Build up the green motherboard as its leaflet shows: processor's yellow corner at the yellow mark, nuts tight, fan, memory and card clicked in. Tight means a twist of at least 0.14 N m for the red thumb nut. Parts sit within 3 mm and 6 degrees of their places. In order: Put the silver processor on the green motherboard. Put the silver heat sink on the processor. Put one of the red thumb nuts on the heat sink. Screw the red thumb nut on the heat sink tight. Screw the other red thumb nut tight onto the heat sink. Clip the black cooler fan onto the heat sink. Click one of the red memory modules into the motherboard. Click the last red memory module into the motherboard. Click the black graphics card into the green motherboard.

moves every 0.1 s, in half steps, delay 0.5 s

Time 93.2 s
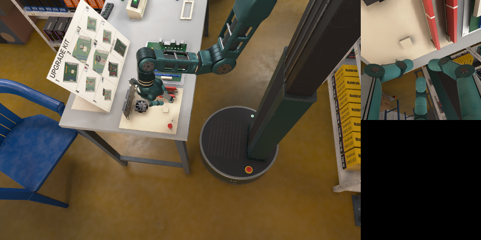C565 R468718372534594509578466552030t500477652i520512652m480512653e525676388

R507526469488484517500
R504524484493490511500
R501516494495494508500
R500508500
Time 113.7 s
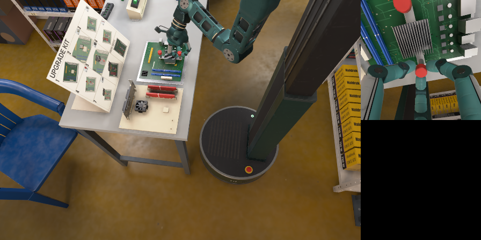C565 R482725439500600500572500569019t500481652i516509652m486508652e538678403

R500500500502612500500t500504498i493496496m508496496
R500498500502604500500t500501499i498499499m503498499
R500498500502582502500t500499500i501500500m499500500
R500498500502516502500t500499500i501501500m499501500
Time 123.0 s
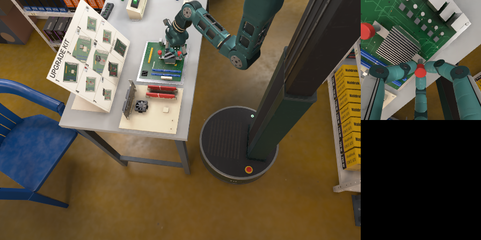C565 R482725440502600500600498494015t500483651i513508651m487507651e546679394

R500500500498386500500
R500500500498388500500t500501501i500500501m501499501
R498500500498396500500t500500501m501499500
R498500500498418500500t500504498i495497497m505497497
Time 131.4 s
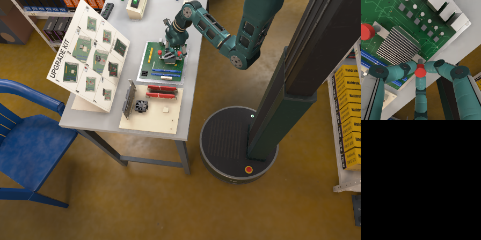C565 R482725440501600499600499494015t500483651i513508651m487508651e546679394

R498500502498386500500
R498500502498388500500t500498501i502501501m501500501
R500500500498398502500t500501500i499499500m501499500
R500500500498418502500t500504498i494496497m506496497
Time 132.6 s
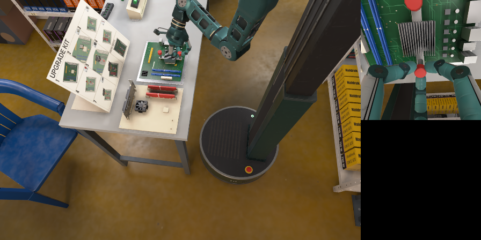C565 R482726440501600500573500568015t500483651i513508651m487508651e538678403

R498498502502554502500
hold
R500500500
Rt500501500
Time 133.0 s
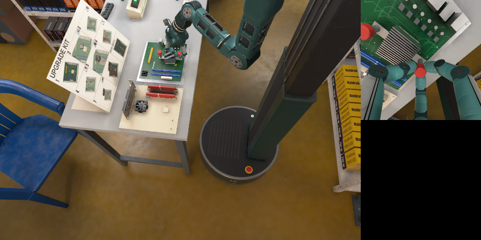C565 R482725440501600499600499494016t500483651i514508651m487508651e546679394

R500502500500494500500m502499499
R500502498500464500500
R502502498500430498500
R502500500498406498500m502499499
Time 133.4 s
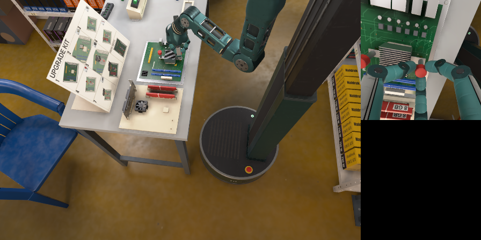C565 R482725440500600500589500454019t500482651i515509651m485509652e549679392

R500500500498392500500
R498500500498386502500
R500500500498388502500t500499501i501501501m499501501
R500500502500398500500t500502499i496498498m503498499
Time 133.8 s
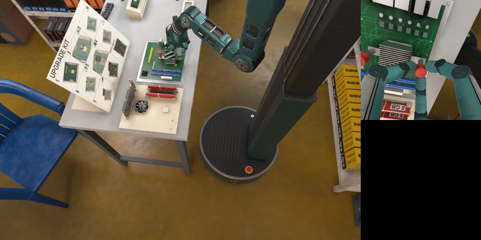C565 R482725440500600500593500463018t500482651i515509651m485509652e549679392

R498500502500418500500t500506498i491495496m508496497
R498500500498482500500t500508496i489493494m511494494
R498498500498552500500
R500498500500594498500
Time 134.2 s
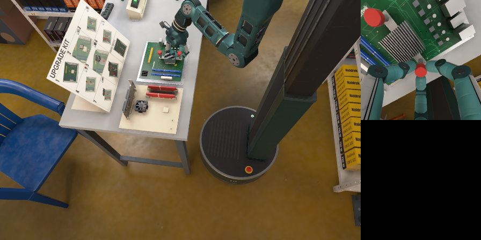C565 R482725439501600500593499537018t500482651i516509652m486508651e543679398

R500498498502608500500
R500498498502612500500
R500498500502612500500t500505498i493496497m507496497
R500498500502604500500t500502499i498499499m502499499
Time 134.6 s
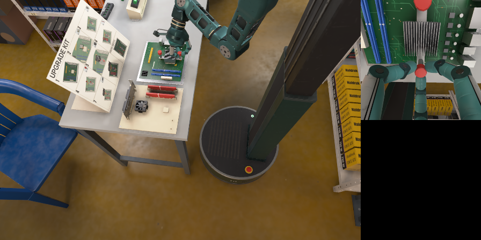C565 R482726440500600500563500578015t500483651i514508651m487508651e537678404

R500498500502582502500t500499500i501500500m499500500
R500500500502516502500
R500500500500448500500
R500500500500408498500
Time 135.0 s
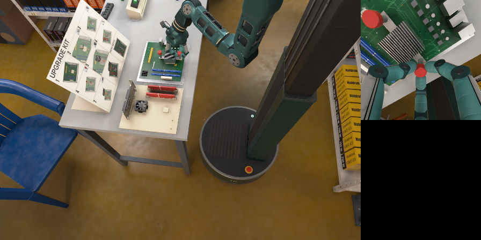C565 R482726439501600499599499514015t500483651i514508651m487507651e545679396

R500500502500394500500
R500500502498388502500
R498500500498388500500t500499500
R498500500498396500500t500503499i496497498m504497498
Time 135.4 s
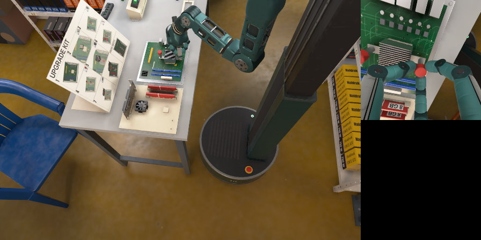C565 R482725439500600500594500465018t500481651i515509652m486508651e549679392

R500500500498418500500t500506498i491495496m509495496
R500500500498482500500t500507497i489494495m511494495
R498500500500550498500
R500498500500592498500
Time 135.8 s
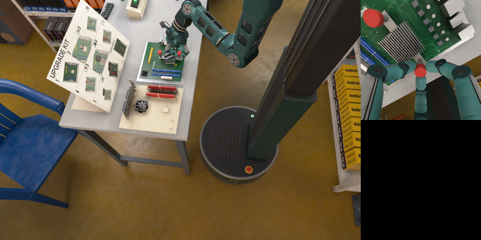C565 R482726440501600500593499536018t500481651i515509651m486508651e543679398

R500498498500608500500
R500500500502614500500
R500500500502612500500t500504498i493496496m507496496
R500500500502602500500t500501500i498499499m502499499
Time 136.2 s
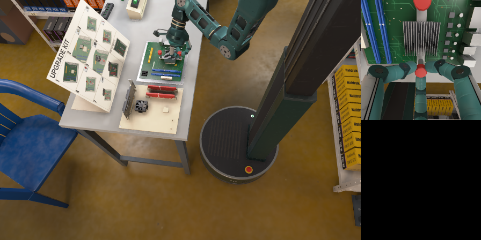C565 R482726440500600500564500577015t500483651i514508651m487508651e537678404

R500498500502582502500t500499500i501500500m499500500
R500500500502518502500
R500500500500448500500
R500500500500408500500
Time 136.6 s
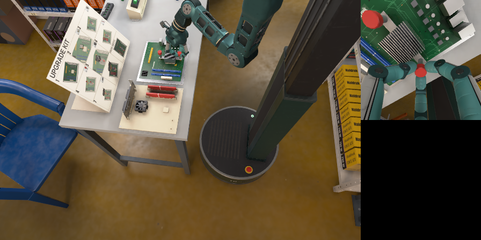C565 R482726439501600499599499514015t500483651i514508651m487507651e544679396

R500500500500392500500
R500500500498388500500
R498500500498388500500t500497502i502501501m501500501
R498500502498396500500t500499501i498499500m502499500
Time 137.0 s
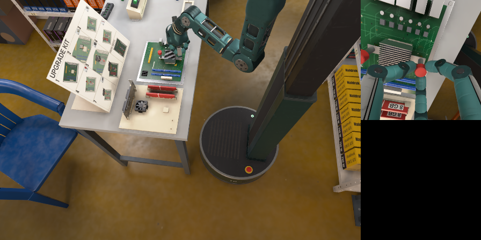C565 R482725439500600500593500464018t500482651i515509652m486508652e549679392

R500500502498418500500t500504499i493496497m507496497
R500500500498482500500t500509496i488493494m511494493
R500500500500550500500
R500498500500592498500t500503498i492496496m508495495
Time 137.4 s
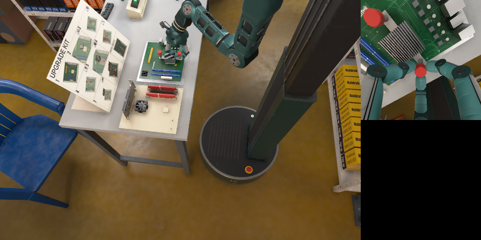C565 R482725439501600500593499536018t500482651i515509651m486508651e543679398

R500498498500608500500t500504498m509495495
R500498498502614500500t500505498i491495495m510494495
R500498500502612500500t500504498i493496496m508496496
R500498500502602500500t500501500i498499499m502499499
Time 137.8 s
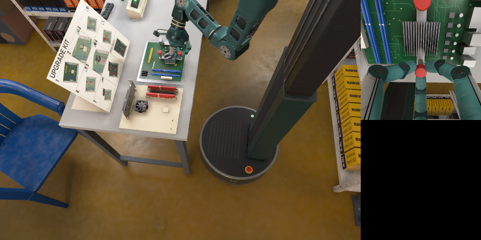C565 R482726440500600500564500577015t500483651i514508651m487508652e537678404

R500498500502588502500t500499500i501500500m499500500
R498498500502554502500
hold
R500500500
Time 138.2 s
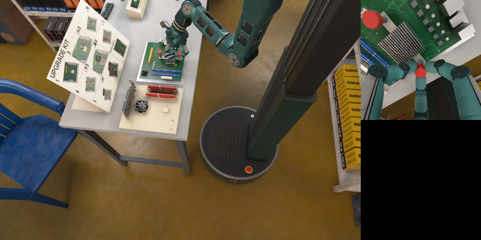C565 R482726440501600500599499514015t500483651i514508651m487507651e545679396

hold
R500500500500494500500t500499500
R502502498500460498500
R502502498500422498500m501500499
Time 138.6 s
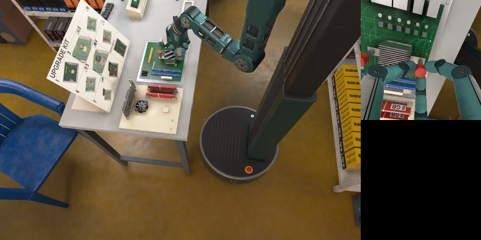C565 R482725440500600500589500455018t500482651i515509651m485509652e549679391

R500500500498402500500
R500500502498398502500t500501500
R500500502498398502500
R500500502500400500500t500499502i502501501m500500502
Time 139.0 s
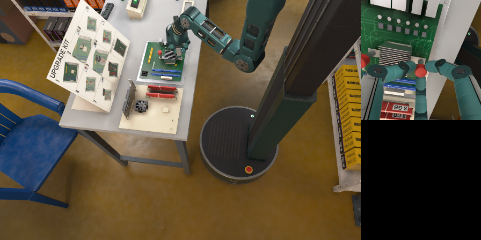C565 R482725440500600500589500455018t500482651i515509651m485509652e549679391

R498500500500400500500t500497501m501499501
R498500500498412500500t500497501m503499501
R500498500498474500500t500503499i497498499m503498498
R500498502500542498500t500512495i487492493m513493492
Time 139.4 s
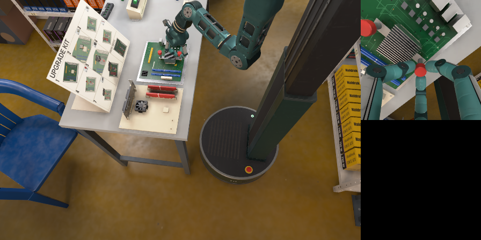C565 R483726439501600500598499518019t500481651i515509651m486508651e545679396

R500500500500582498500t500519491i479488487m521488485
R500500498500596500500t500518491i478487485m523487484
R500498500502602500500t500514494i482490489m519489488
R500498500502600500500t500515493i481489488m520488487
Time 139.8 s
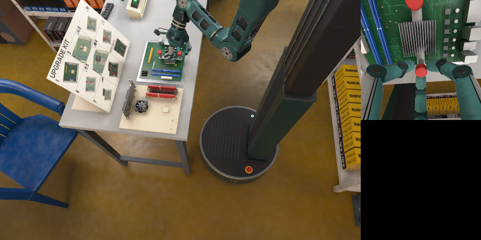C565 R482726439500600500563500578021t500478652i517510652m486508653e537678404

R500498500502590502500t500517491i479488486m522487485
R500498502502578502500
R500498502502564500500t500516491
R500498502502550500500
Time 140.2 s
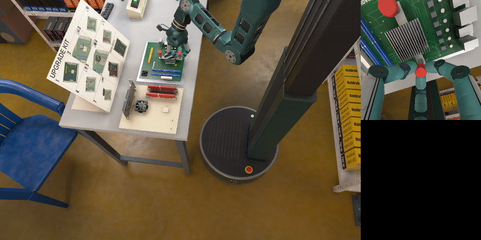C565 R483726439501600499591499541014t500484651i514508651m488507651e542679399

R500498502502530500500
R500498502500512500500
hold
hold
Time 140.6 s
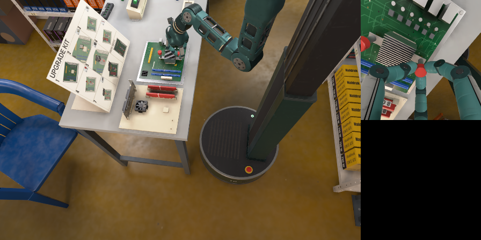C565 R482726439500600499597500476013t500484651i513508651m488507651e548679392

Rt500508496i489494494m512493493
Rt500500501i499500500m501500500
Rt500499500i501500500m499500500
Rt500499500i501501500m499500500
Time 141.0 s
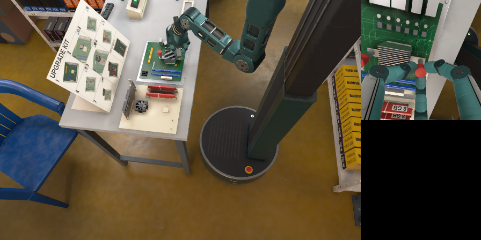C565 R482726439500600500589500454013t500484651i513508651m488507651e549679391

R500500500t500498499i502501499m499500499
Rt500498499m499501499
Ri502501500
hold
Rt500501500
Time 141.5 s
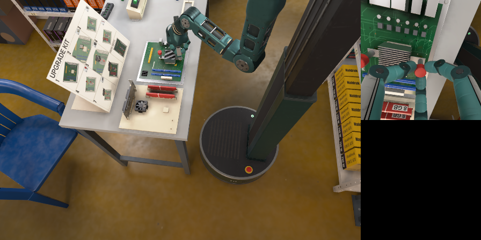C565 R482725440500600500589500454017t500482652i514508651m486508652e549679391

Rt500499501i502501501m497502501
Rt500498501i503502501m496502501
Rt500497501
Ri502501501
R500500500500478500500t500500501i499500500m502499499
R500500500500440500500t500507497i491495496m510494495
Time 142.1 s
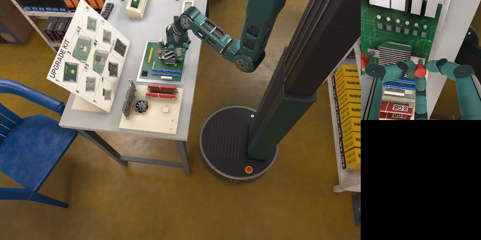C565 R482725440500600500589500454021t500481651i517510651m484509651e549679391

R500500500500410500500t500501500i498499500m502499500
R500500502500400500500t500507497i491495496m509495496
R500500502500398500500t500507497i491495496m508495496
R498498502500400500500t500506498i493496497m507496497
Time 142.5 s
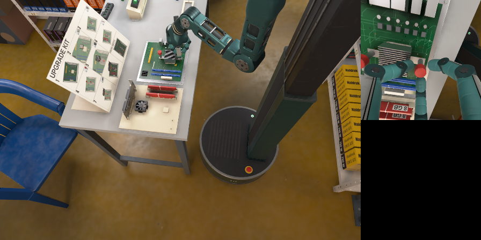C565 R482725439500600500589500455028t500478652i519511652m481511652e549679391

R498498502500398500500t500510495i488493493m512493493
R498498502500398500500t500515493i481489488m517490489
R498500500498438500500t500515492m518490488
R498498500498510500500
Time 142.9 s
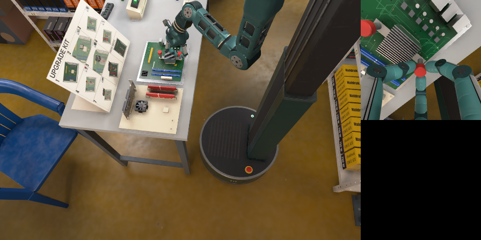C565 R483726439501600500598499517016t500482651i514508650m487507650e546679395

R496498500500566500500i481489488
R496500500502592500500
R498500500502600500500t500512494i484490490m514492491
R498498500500602500500t500513494i482489489m516491490
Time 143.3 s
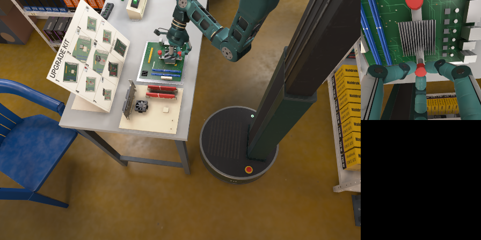C565 R483726440500600501563499578014t500483650i514508650m489507649e538678403

R498498502502596502500t500514492i481489487m516491489
R498500504502584502500i480488487m516491490
R498500502502572502500m517490489
R498500502502560500500
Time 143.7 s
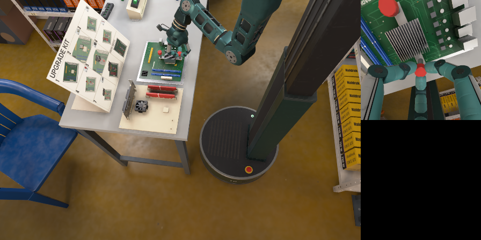C565 R483726439500600500591499541013t500484650i514508650m489507649e541679400

R498498504502542500500
hold
R500500504500508500500
hold
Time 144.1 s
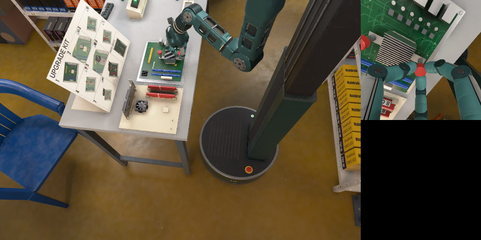C565 R483726439500600500597500477013t500483650i513508650m489506649e548679392

hold
hold
Rt500507497i490494494m509495495
Rt500499500i499500500m501500500
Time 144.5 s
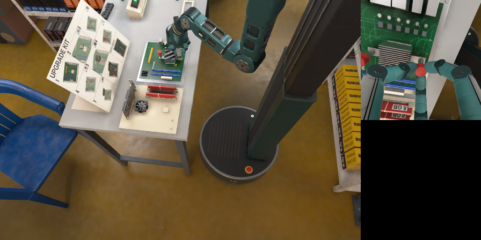C565 R482725439500600500589500454013t500484650i514508650m488507649e549679391

Ri501500500m499500500
R500500502t500499500i501501500
hold
hold
R502502500500458498500t500497503i503502502m496502502
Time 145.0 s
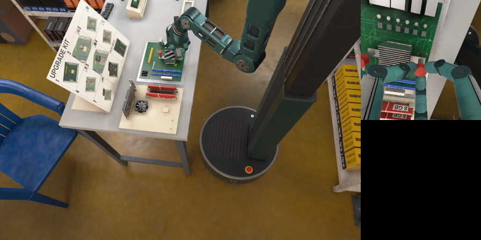C565 R482725439500600500588500453014t500484650i513508650m488507650e549679391

R502502500500416498500t500498501i499500500m501500500
R500500500500400500500t500503499i494497498m505497498
R498498502500400500500t500499501i502501501m497502501
R500500502500400500500
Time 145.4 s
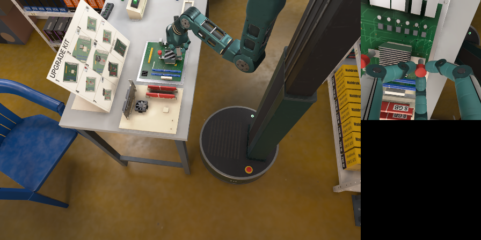C565 R482725440500600500588500453018t500482650i515509650m486508650e549679391

R500500500498418500500i505503502
R500500500498458500500i502501501
hold
hold
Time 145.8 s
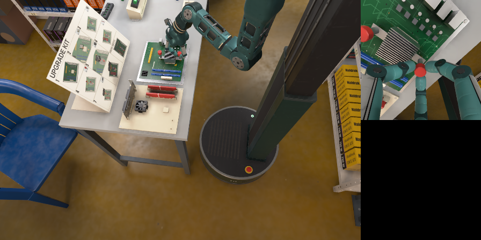C565 R483726439501600501600499508017t500481651i514508651m487508650e546679394

R500498500500490500500
R500498500500476500500t500503500i497498500m502499501
R500498502498446500500t500506500i495497500m504498501
R500500502498430500500i495497500m504498500
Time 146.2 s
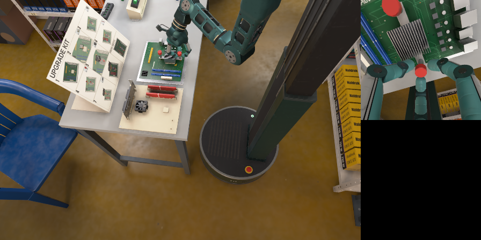C565 R482726440500600501585500552026t500479653i519511653m482511652e541679400

R498500502500478500500t500501500i495497500m505497500
R500500500500542498500t500505498i495497498m505497498
R502500498500582500500t500513494i487492492m514492492
R502500498500596500500t500520489i479488485m522487485
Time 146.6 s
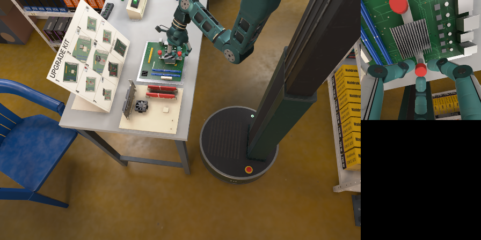C565 R483725439500600501578500563023t500481653i517510653m482510653e540678401

R502500498500600500500t500522488i476486483m524486483
R500498500500600500500t500521488
R502498500502592502500t500520489m522487484
R502498500502580502500
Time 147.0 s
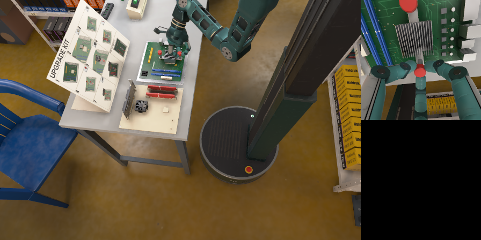C565 R482725440501600500577500564016t500483653i513508653m486508653e538678403

R500498500502566500500
R500498502502552500500
R500498502500532500500
hold
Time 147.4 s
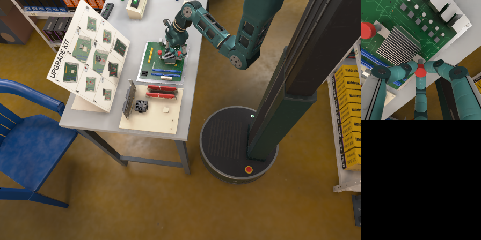C565 R482725440501600499600499498013t500485652i513507652m487507652e545679395

hold
hold
Rt500511495i488492493m512493494
Rt500499500i499500500m501500500
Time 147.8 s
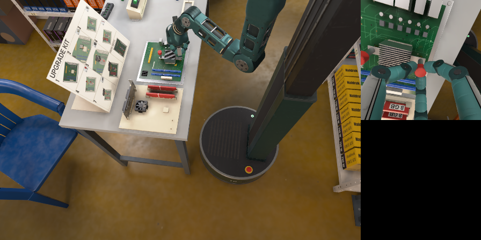C565 R482725440500600500590500456013t500484652i513507652m488507651e549679391

Ri501500500m499500500
Rt500499500i501501500m499500500
Rt500499499i502501499m499500499
Rt500498499i502501499m499501499
Rt500494500i505503500m495503500
Rt500495500m495503500
